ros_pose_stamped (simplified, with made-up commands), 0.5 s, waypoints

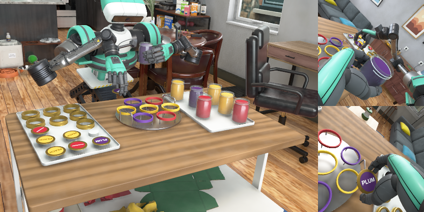R 532 -258 127, 2 0 -100, 97 -26 2, 61, tips 15 8 125, 23 84 126, 6 83 125, -10 41 64, -21 39 58. L 366 -3 221, -61 -76 -23, -78 63 -1, 59, tips 16 -11 124, 20 -85 125, 4 -85 125, -13 -85 122, -28 -81 109. Base. Camera 1612 -965 580, -70 60 -37, 63 77 6
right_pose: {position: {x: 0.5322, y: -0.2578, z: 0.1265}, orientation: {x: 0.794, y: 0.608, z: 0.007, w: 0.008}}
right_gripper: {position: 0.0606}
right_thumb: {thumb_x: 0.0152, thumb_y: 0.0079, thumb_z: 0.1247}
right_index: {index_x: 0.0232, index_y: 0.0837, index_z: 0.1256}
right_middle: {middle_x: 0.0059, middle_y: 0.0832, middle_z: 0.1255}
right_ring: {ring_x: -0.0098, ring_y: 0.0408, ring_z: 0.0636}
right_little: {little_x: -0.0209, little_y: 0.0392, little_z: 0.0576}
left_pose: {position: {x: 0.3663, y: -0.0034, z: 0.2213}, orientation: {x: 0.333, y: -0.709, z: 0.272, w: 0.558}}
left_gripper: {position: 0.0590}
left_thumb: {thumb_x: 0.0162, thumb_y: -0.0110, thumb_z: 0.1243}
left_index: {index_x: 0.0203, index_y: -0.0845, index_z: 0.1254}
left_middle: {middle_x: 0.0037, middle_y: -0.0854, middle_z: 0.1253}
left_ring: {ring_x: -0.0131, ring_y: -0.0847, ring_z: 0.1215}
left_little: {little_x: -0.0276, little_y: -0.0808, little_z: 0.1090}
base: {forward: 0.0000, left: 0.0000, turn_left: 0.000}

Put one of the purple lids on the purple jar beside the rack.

right_pose: {position: {x: 0.4840, y: -0.1609, z: 0.1326}, orientation: {x: 0.701, y: 0.713, z: 0.007, w: 0.005}}
right_gripper: {position: 0.0580}
right_thumb: {thumb_x: 0.0150, thumb_y: 0.0096, thumb_z: 0.1247}
right_index: {index_x: 0.0231, index_y: 0.0830, index_z: 0.1256}
right_middle: {middle_x: 0.0060, middle_y: 0.0819, middle_z: 0.1253}
right_ring: {ring_x: -0.0099, ring_y: 0.0410, ring_z: 0.0635}
right_little: {little_x: -0.0206, little_y: 0.0392, little_z: 0.0576}
left_pose: {position: {x: 0.3978, y: -0.0133, z: 0.1220}, orientation: {x: 0.457, y: -0.641, z: 0.366, w: 0.497}}
left_gripper: {position: 0.0441}
left_thumb: {thumb_x: 0.0182, thumb_y: -0.0520, thumb_z: 0.1133}
left_index: {index_x: 0.0206, index_y: -0.0614, index_z: 0.1225}
left_middle: {middle_x: 0.0040, middle_y: -0.0714, middle_z: 0.1232}
left_ring: {ring_x: -0.0125, ring_y: -0.0794, ring_z: 0.1217}
left_little: {little_x: -0.0276, little_y: -0.0811, little_z: 0.1090}
